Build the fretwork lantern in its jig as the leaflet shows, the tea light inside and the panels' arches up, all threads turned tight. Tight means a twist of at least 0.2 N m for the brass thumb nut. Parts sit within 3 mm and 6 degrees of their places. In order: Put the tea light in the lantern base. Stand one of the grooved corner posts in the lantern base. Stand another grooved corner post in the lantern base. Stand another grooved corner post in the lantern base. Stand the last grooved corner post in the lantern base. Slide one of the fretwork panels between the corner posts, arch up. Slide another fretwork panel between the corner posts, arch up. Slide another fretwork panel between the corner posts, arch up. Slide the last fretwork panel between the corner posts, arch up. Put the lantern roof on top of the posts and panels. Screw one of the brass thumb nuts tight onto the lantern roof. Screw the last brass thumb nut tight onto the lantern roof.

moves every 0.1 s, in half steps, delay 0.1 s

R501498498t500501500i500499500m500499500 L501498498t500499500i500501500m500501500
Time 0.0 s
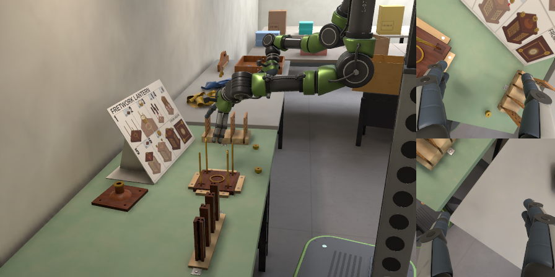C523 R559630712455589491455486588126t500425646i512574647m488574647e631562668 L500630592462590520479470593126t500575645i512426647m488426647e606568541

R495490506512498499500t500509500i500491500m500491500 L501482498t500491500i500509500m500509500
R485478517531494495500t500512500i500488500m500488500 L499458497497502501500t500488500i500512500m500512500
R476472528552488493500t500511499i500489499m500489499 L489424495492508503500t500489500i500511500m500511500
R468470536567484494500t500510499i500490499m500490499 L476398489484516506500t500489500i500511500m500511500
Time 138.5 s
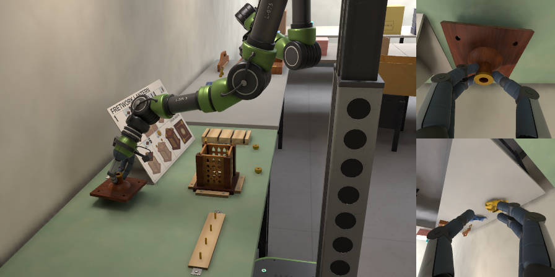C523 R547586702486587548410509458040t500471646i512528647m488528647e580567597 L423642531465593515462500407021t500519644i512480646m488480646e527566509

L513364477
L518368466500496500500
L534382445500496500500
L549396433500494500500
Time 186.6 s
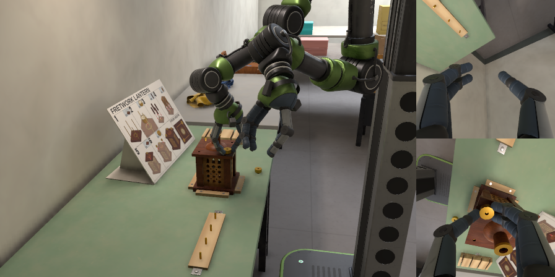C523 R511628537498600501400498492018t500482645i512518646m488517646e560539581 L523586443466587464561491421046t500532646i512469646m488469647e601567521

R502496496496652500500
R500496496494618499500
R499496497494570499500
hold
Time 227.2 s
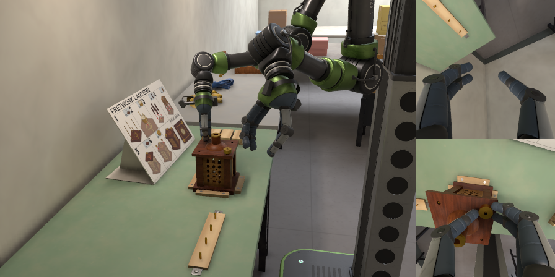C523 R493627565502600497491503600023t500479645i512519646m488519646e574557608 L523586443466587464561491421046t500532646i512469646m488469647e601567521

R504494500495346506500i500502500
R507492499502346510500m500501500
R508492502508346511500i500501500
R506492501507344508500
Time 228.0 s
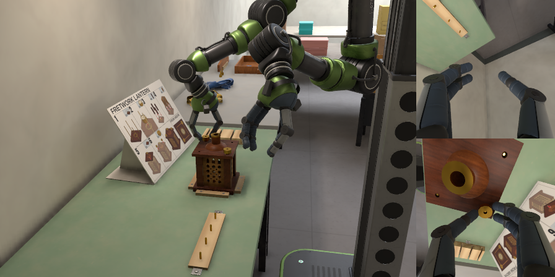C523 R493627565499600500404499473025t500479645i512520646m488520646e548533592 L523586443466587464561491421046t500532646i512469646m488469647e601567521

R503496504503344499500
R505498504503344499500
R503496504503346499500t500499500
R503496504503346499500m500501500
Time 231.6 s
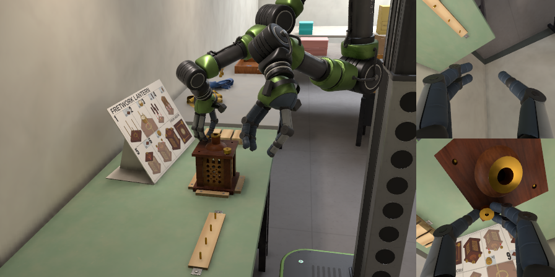C523 R494628565498600500430499428017t500482645i512516646m488517646e554537588 L523586443466587464561491421046t500532646i512469646m488469647e601567521

R503496504497656496500
R503498504494656495500
R501498503491656491500
R501500503488656488500
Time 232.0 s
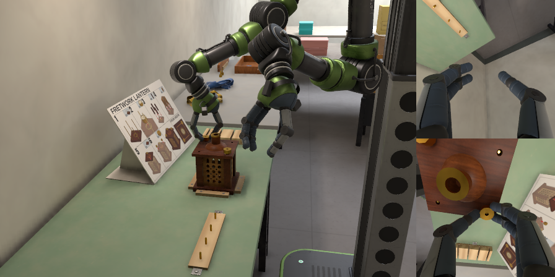C523 R494628565500600500402500518017t500482645i512516646m488517646e551538596 L523586443466587464561491421046t500532646i512469646m488469647e601567521

R501500503488658483500
R501502503489658481500
R501500503495658487500
R502500501503656493500
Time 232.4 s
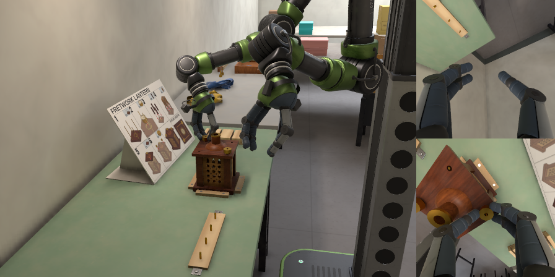C523 R493628565505600495442507581018t500481645i512516646m488516646e558546604 L523586443466587464561491421046t500532646i512469646m488469647e601567521

R501496498509658500500
R501496498512658503500
R501494498511652505500
R498494499507642508500
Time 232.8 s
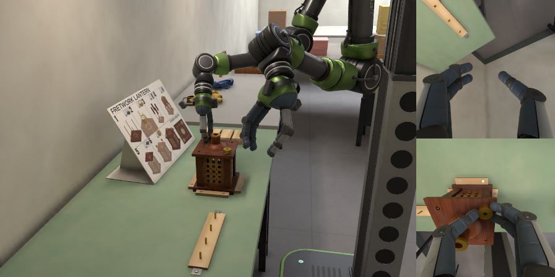C523 R494628565504600498525500597018t500481645i512516646m488515646e575558608 L523586443465587464561491421046t500532646i512469646m488469647e601567521

R493494501505616509500
R493494501500576509500
Rt500506499
Rt500504499i500499500
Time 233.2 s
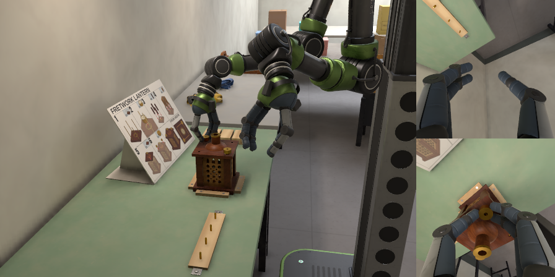C523 R493628565501600500575499566017t500481645i512516646m488515646e585562608 L523586443466587464561491421046t500532646i512469646m488469647e601567520

R502496501
Rt500504499i500498499m500497499
hold
R502496501500492500500t500501500i500499500m500499500
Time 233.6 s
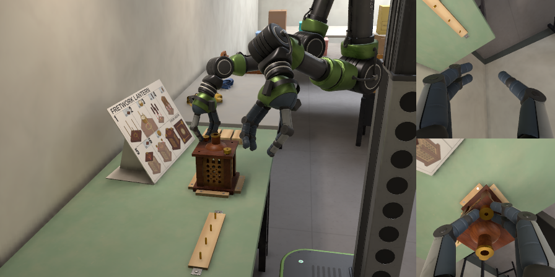C523 R493628564500600500577500563018t500482645i512517647m488516646e586563609 L523586443466587464561491421046t500532646i512469646m488469647e601567521

R502494501500482500500t500499500i500501500m500501500
R502492501501446498500t500498500i500502500m500502500
R502492501499408497500t500497500i500503500m500503500
R502494501495376497500i500502500
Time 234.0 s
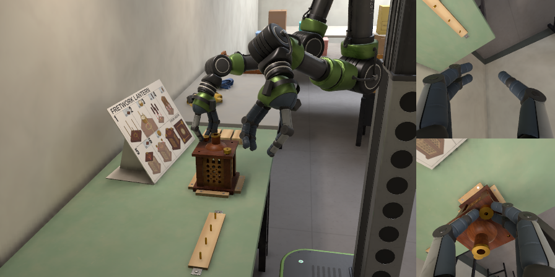C523 R493627565500600501566499575021t500480645i512518647m488518646e585562609 L523586443465587464561491421046t500532646i512469646m488469647e601567521

R500496500487360499500
R500498500481354498500
R502498501478350499500
R504496502484350501500i500501500
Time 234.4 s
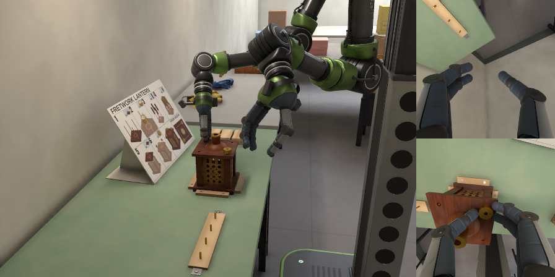C523 R493627565503600497494503600024t500478645i512520647m488520646e574558608 L523586443466587464561491421046t500532646i512469646m488469647e601567521

R504494500492350507500m500501500
R506494501499352511500
R506494501505352513500
R506494501508352511500
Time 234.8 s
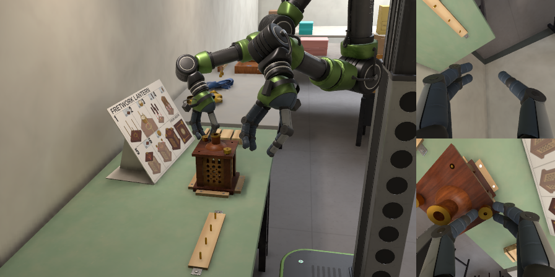C523 R493627565502600495422504562025t500478645i512521647m488520646e558546604 L523586443466587464561491421046t500532646i512469646m488469647e601567521

R506494501509350509500
R505494503506350505500
R505494503505350503500
R505494504504350500500
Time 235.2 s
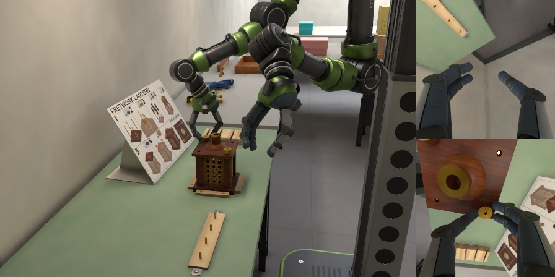C523 R493627565498600499402498483025t500478645i512521647m488521646e550535594 L523586443466587464561491421046t500532646i512469646m488469647e601567521

R505496504503350499500
R503496504503350499500
R503498504503352499500
R503498504504352500500
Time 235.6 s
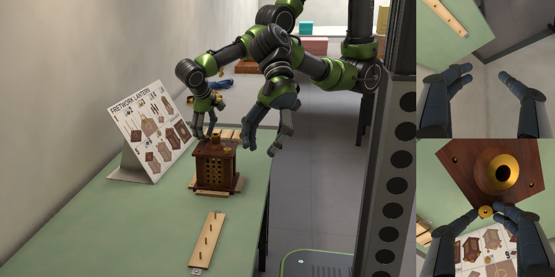C523 R493627565499600499448498415025t500478645i512521647m488521646e554537589 L523586443466587464561491421046t500532646i512469646m488469647e601567521

R503498504504352500500
R503502504501350498500
R502506505496354498500
R502506505496388498500
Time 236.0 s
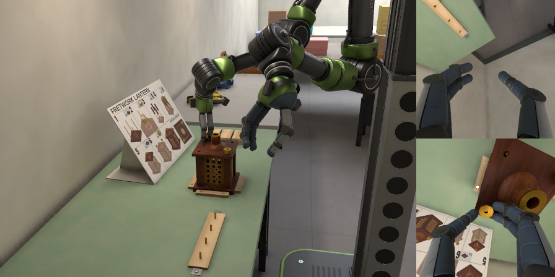C523 R493627565501600498529498404025t500478645i512520647m488521646e568550592 L523586443466587464561491421046t500532646i512469646m488469647e601567521

R503504504497434501500
hold
R502500501
hold
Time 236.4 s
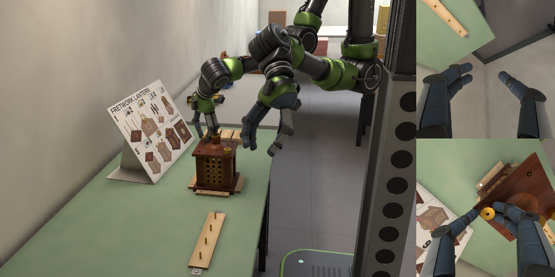C523 R493628565502600498563497422025t500478645i512521647m488521646e576556597 L523586443465587464561491421046t500532646i512469646m488469647e601567521

hold
Rt500505500i500494500m500496500
hold
Rt500505500i500500499m500496500
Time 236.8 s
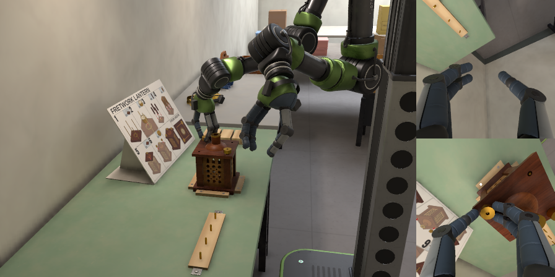C523 R493628565502600497563497423022t500480645i512520647m488519646e576556597 L523586443466587464561491421046t500532646i512469646m488469647e601567521

Rt500505500i500501499m500501500
Rt500506498i500492498m500495499
Rt500513494i500485496m500489496
R504500502502508501500t500515492i500482494m500486494
R504502502502532501500i500484494m500487495
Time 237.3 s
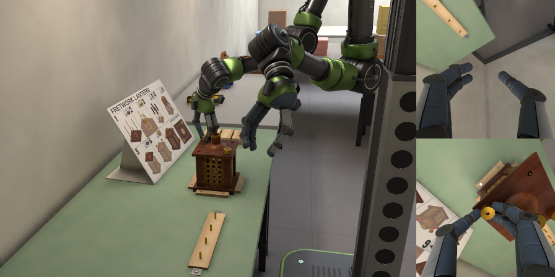C523 R493628565502600497563497422016t500485645i512519647m488517646e576556597 L523586443466587464561491421046t500532646i512469646m488469647e601567521

R504504502504556502500t500516493i500483494m500486495
R504504502504572502500t500519492i500482494m500485495
R504504502504578500500t500521491i500480493m500483494
R505502503504580502500t500522489i500480492m500483493
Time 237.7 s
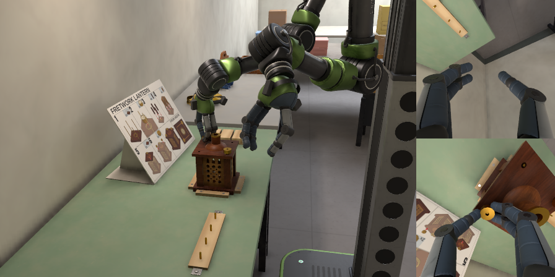C523 R493628565500600498538498407015t500484644i512517646m488516646e570551593 L523586443465587464561491421046t500532646i512469646m488469647e601567521

R505502503504582502500
R505502503504582502500
R505502503503582499500
R505502503501582498500
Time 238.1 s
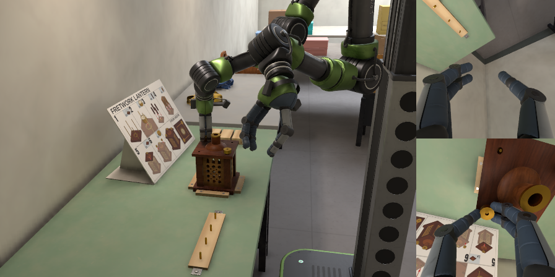C523 R493628565499600500494500400015t500484644i512517646m488515645e562544589 L523586443466587464561491421046t500532646i512469646m488469647e601567521

R505502503500582500500
R506500501500582500500m500487495
R507500499500572500500
R506500501500550500500
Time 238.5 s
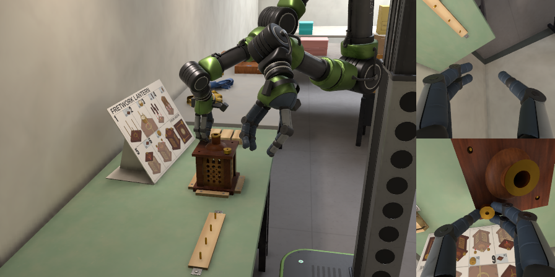C523 R493629565499600500451500413013t500485644i512516646m488514645e553535587 L523586443465587464561491421046t500532646i512469646m488469647e601567521

hold
Rt500522490m500485494
hold
hold
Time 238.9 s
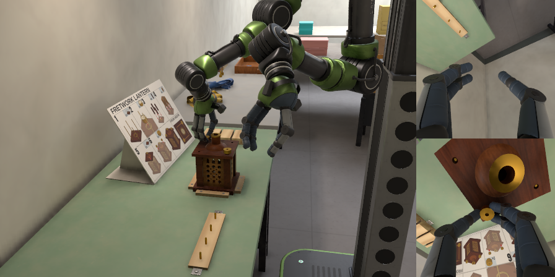C523 R494629565500600501438500421013t500485644i512515646m488515645e551533587 L523586443466587464561491421046t500532646i512469646m488469647e601567521

R504500502499522502500
R504500502497540505500
R504500502497556505500
R504500502496558503500
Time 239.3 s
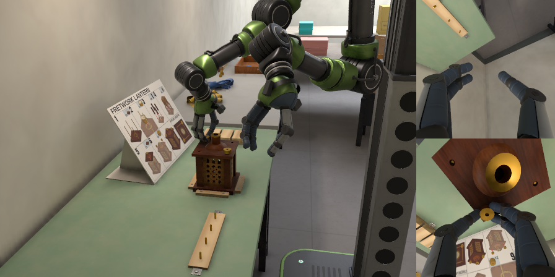C523 R494629565499600500432499427013t500485644i512515646m488515645e551533587 L523586443465587464561491421046t500532646i512469646m488469647e601567521

R503500504497544501500i500484494m500484494
R501500503
hold
R501500503500506500500
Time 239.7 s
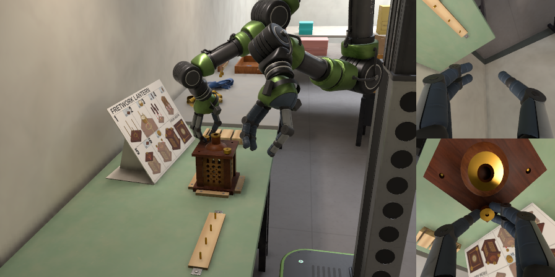C523 R494629565497600500416498446013t500485644i512514646m488516645e550533589 L523586443465587464561491421046t500532646i512469646m488469647e601567521

hold
hold
hold
hold
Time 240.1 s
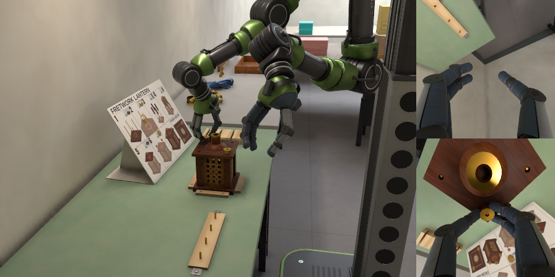C523 R494629565498600500415498447013t500484644i512514646m488516645e549532589 L523586443465587464561491421046t500532646i512469646m488469647e601567521

Rt500512495i500492497m500491497
Rt500501500i500499500m500499500
Rt500499500i500501500m500501500
Rt500498500i500503500m500503500
Rt500497500i500504500m500504500
Rt500492500i500510500m500508500
Rt500481501i500521500m500516501
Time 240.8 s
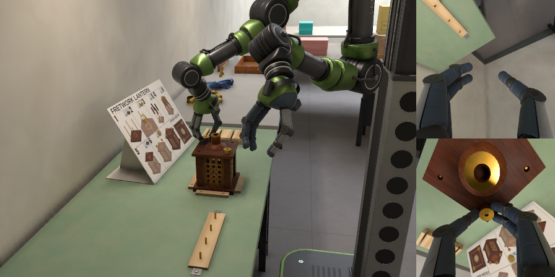C523 R494629565498600500415498448021t500481644i512518646m488520646e549532589 L523586443466587464561491421046t500532646i512469646m488469647e601567521

Rt500469500i500530499m500522501
Rt500469499i500523499
Rt500483499i500509500
Rt500501500i500502500
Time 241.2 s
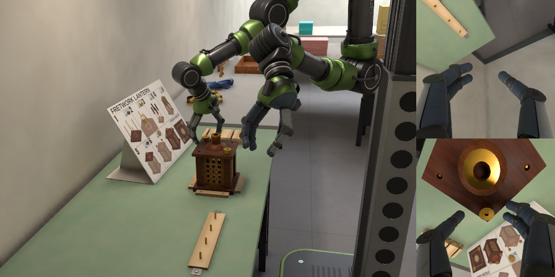C523 R494629565498600500414498448076t500450645i512545646m488540647e549532589 L523586443466587464561491421046t500532646i512469646m488469647e601567521

Rt500507501i500498501
Rt500507501
hold
Ri500498500
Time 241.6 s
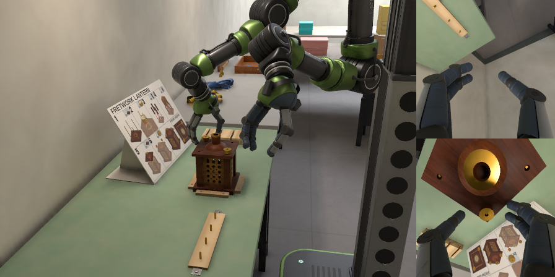C523 R494629565498600500415498448071t500455645i512545647m488542647e549532589 L523586443466587464561491421046t500532646i512469646m488469647e601567521

R504496502i500497500
R504494502
R504490502
R504486502500492500500
R504480502500480500500
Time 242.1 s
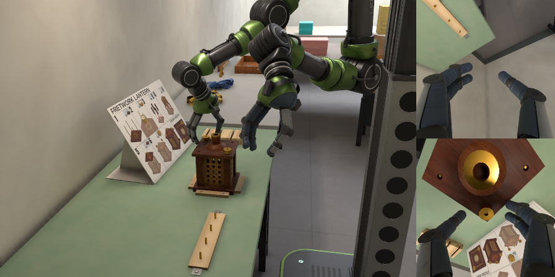C523 R494628565498600500415498448070t500456645i512542647m488542647e550533589 L523586443466587464561491421046t500532646i512469646m488469647e601567521

R505476503498456504500i500501500
R505470503498426508500
R507464503500400513500
R507456503503382521500
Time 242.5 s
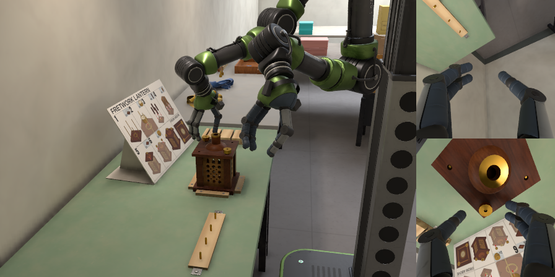C523 R493624565495600498432495426070t500456645i512543647m488542647e556540590 L523586443466587464561491421046t500532646i512469646m488469647e601567521

R509450504506372525500
R511444505509368528500
R520438509512370530500
R531434514515376534500
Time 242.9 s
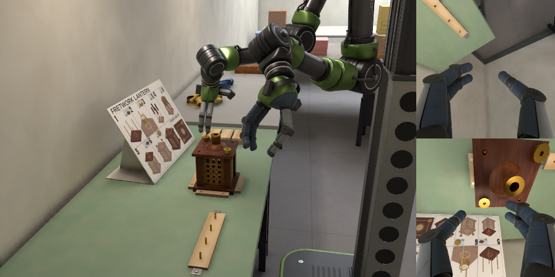C523 R494617565485599493498492400070t500456645i512543647m488543647e574554595 L523586443466587464561491421046t500532646i512469646m488469647e601567521

R544432523517388534500
R561432531516404532500
R578436536513424528500
R591442541511442523500
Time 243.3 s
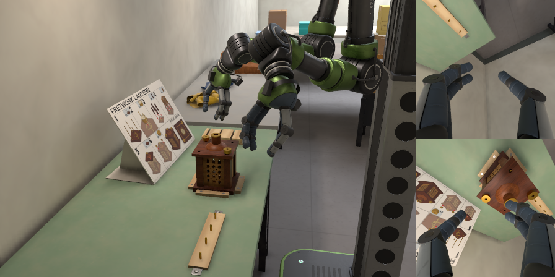C523 R501606568473596488556506417070t500456645i512543647m488543647e595565606 L523586443466587464561491421046t500532646i512469646m488469647e601567521

R602452546507460519500
R608462548503476512500
R606472547500488509500
R595482542
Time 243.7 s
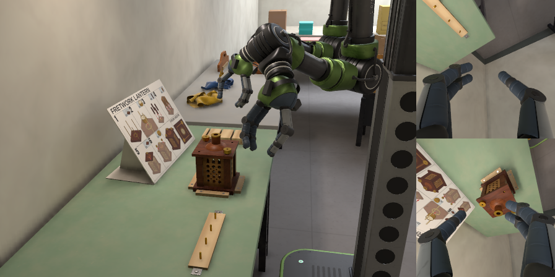C523 R519598577466593486572516433070t500456645i512543647m488543647e619568623 L523586443466587464561491421046t500532646i512469646m488469647e601567520

R571490531
R542496520
hold
hold
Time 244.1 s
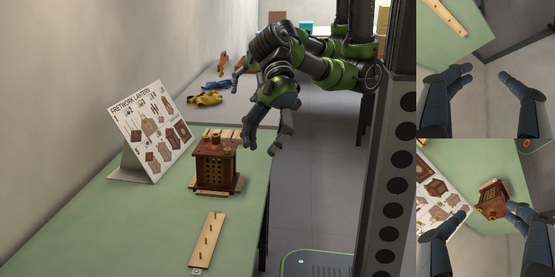C523 R528596581465593485573516433070t500456645i512543647m488543647e626567629 L523586443465587464561491421046t500532646i512469646m488469647e601567520

hold
hold
hold
hold
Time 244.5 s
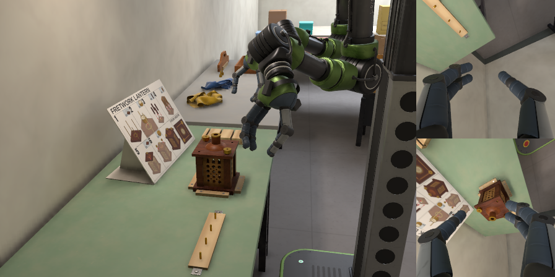C523 R528596581466593485573516433070t500456645i512543647m488543647e626567629 L523586443466587464561491421046t500532646i512469646m488469647e601567520

hold
hold
hold
hold
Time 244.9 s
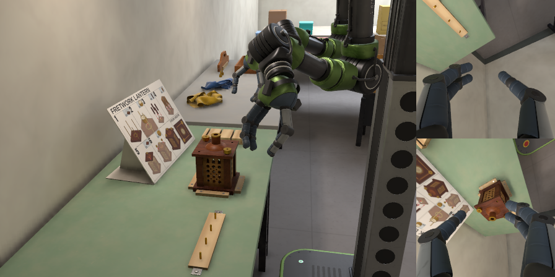C523 R528596581466593485573516433070t500456645i512543647m488543647e626567629 L523586443465587464561491421046t500532646i512469646m488469647e601567520

hold
hold
hold
hold
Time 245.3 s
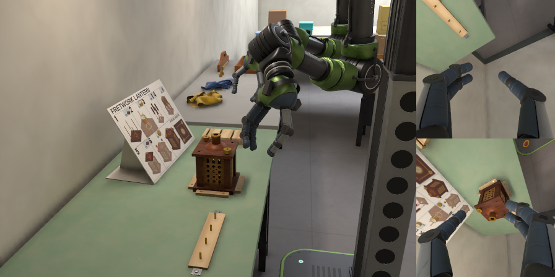C523 R528596581466593485573516433070t500456645i512543647m488543647e626567629 L523586443465587464561491421046t500532646i512469646m488469647e601567520

done
